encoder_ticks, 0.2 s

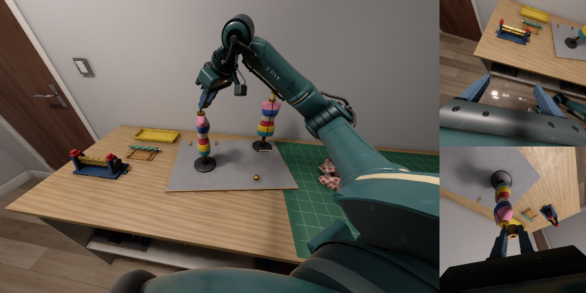R joints 84 46 -50 100 -103 97 23, 539 -215 346, 49 22 -85, -41 91 0, 22. L joints 132 93 -109 100 -71 78 -24, 442 446 313, 52 -35 -78, -56 -83 1, 92. Torso joints 404. Base. Head -28 38. Camera 106 -40 525, 70 -37 -61, -47 -89 0
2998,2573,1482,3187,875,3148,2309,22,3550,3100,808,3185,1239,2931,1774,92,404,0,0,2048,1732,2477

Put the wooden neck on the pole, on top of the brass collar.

3001,2569,1480,3174,868,3142,2295,16,3550,3101,809,3185,1239,2931,1773,92,404,0,0,2048,1733,2477
